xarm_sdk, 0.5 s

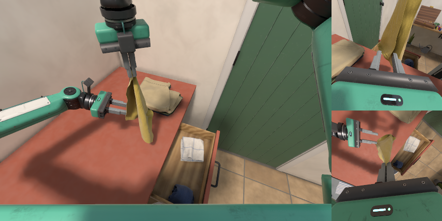R 469 99 1233, 3 2 -100, 33 -94 0, 2. L 515 170 1026, -4 -97 -26, -100 4 0, 30. Base. Head 0 48. Camera 134 2 1443, 67 0 -75, 0 -100 0
right.set_servo_cartesian([469.1, 99.2, 1232.9, -179.7, -2.0, 19.5])
right.set_gripper_position(14)
left.set_servo_cartesian([515.3, 170.1, 1026.2, 179.5, -75.0, -91.7])
left.set_gripper_position(232)
base.move(0.0, 0.0, 0.0)
head.move(-0.1, 48.1)

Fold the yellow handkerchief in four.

right.set_servo_cartesian([469.2, 99.2, 1233.1, -179.7, -2.0, 19.5])
right.set_gripper_position(0)
left.set_servo_cartesian([517.9, 147.4, 1021.1, 179.7, -75.1, -91.9])
base.move(0.0, -0.1, 0.0)
head.move(-0.2, 48.1)
